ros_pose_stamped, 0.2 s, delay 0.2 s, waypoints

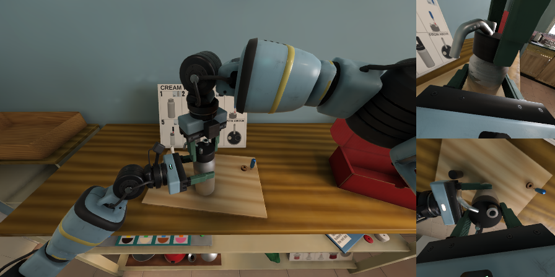R 490 11 190, -1 0 -100, 56 -83 0, 62. L 492 8 128, 37 -92 -13, -93 -37 0, 69. Base. Head 0 38. Camera 200 0 463, 79 0 -62, 0 -100 0
right_pose: {position: {x: 0.4902, y: 0.0110, z: 0.1899}, orientation: {x: -0.956, y: -0.294, z: 0.002, w: 0.001}}
right_gripper: {position: 0.0622}
left_pose: {position: {x: 0.4922, y: 0.0079, z: 0.1277}, orientation: {x: 0.624, y: -0.422, z: 0.544, w: 0.370}}
left_gripper: {position: 0.0688}
base: {forward: 0.0000, left: 0.0000, turn_left: 0.000}
head: {pan: -0.001, tilt: 0.662}

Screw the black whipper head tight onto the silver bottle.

right_pose: {position: {x: 0.4911, y: 0.0114, z: 0.1898}, orientation: {x: -0.958, y: -0.285, z: 0.002, w: 0.001}}
right_gripper: {position: 0.0563}
left_pose: {position: {x: 0.4926, y: 0.0080, z: 0.1276}, orientation: {x: 0.628, y: -0.415, z: 0.550, w: 0.363}}
left_gripper: {position: 0.1026}
base: {forward: -0.0001, left: -0.0003, turn_left: 0.000}
head: {pan: -0.005, tilt: 0.666}
